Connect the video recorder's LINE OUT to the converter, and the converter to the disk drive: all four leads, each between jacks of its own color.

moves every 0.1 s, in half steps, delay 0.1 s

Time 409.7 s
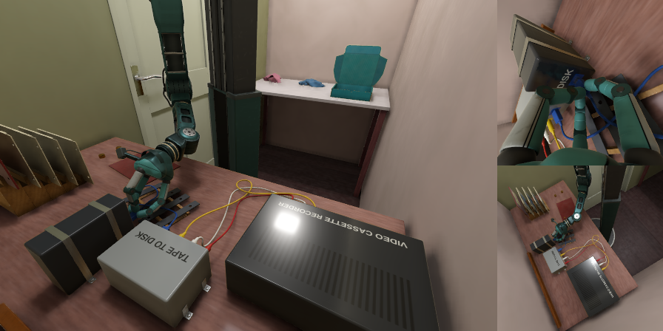C531 R429597356467564431526576559006t500501642i515508651m487508651e436548464

R495498488
R493498486
R491498482
R491498482
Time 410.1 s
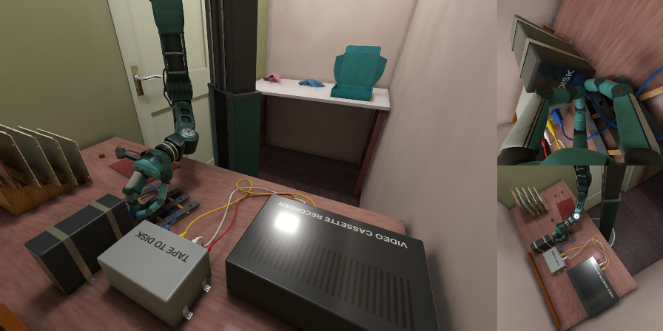C531 R429597356467565431526576559005t500500643i515508651m487508650e436548464

R491498482
R491498480
R489498478
R489498475
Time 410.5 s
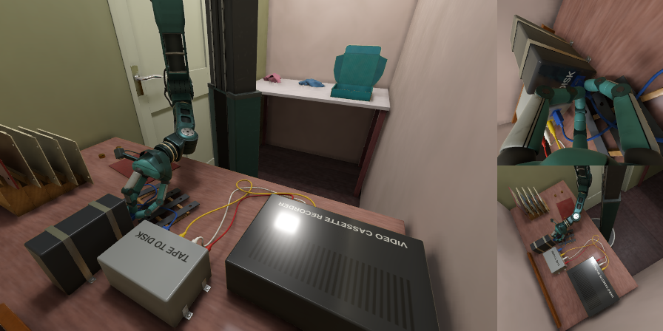C531 R429597354467565431526576559005t500500643i514508650m486508650e437548464

R489498478
hold
hold
hold
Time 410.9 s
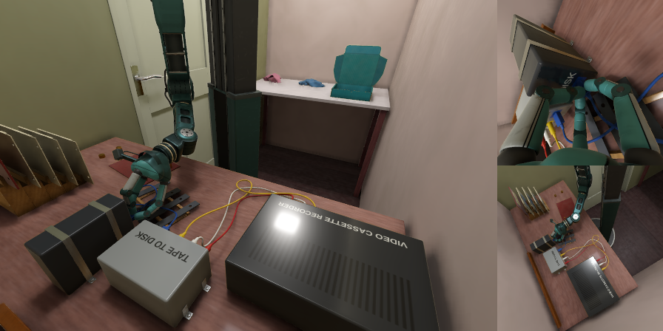C531 R429597354467565431526576559005t500500643i514508650m486508650e437548463

R495498491
R498500499m525486484
Rt500495502i482490489m518489489
R497500497t500485507i495497498m505497498
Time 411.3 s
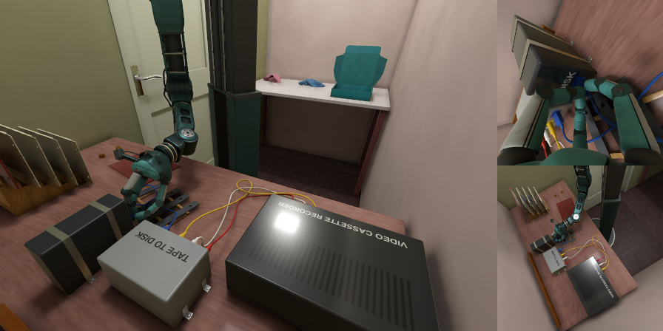C531 R429597355467564431526576559007t500497644i514508650m486508651e436548464

Rt500479509i504502502m495503502
Rt500483507i505503502m494503502
Ri506503502m494503502
Rt500492503i504502501
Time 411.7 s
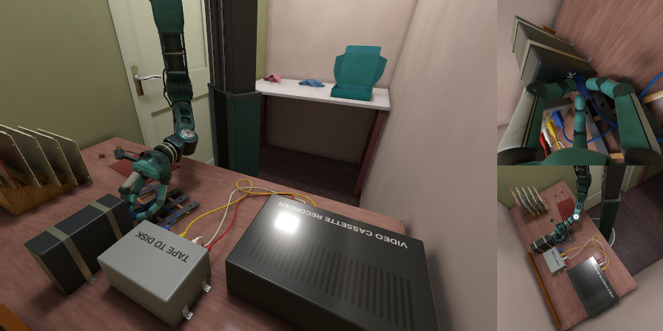C531 R429597355467564431526577558024t500484650i519511652m481511653e436548464

Rt500491503i501501500m499501500
Rt500490504
R500496500501500498500t500489504
R502490504503498500500t500488504m501500500
R507480511504498498500t500488504
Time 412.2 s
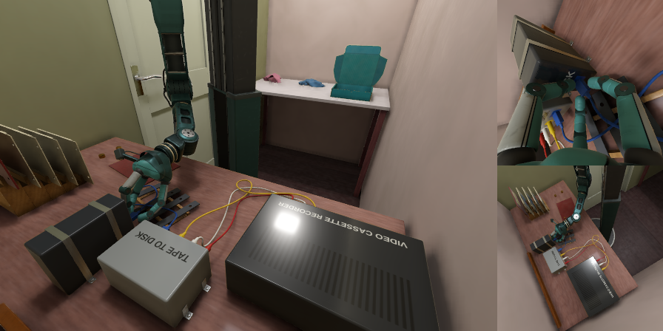C531 R429596356467565431526576560028t500480652i520512652m480512653e436548465

R510470519507496495500t500487503i502501500m498501500
R514460527509494495500t500484501i507504500m493504500
R516452534514492496500t500485499i511507500m489507500
R518446535515492494500t500493498i511506500m489506500
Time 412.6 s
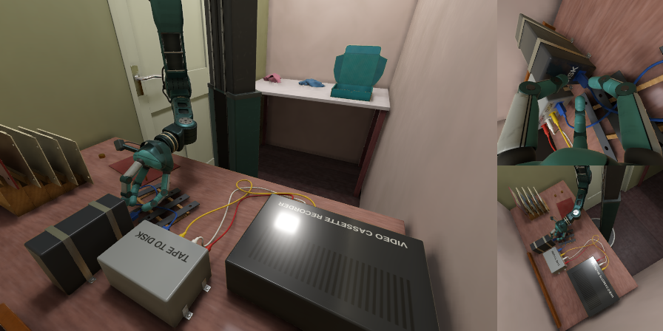C531 R432590360471570434526572565045t500464654i524514652m476514653e433546472

R516446534516492493500t500500499
R513450529515492494500t500503499
R512456523512494495500
R509470518508496496500
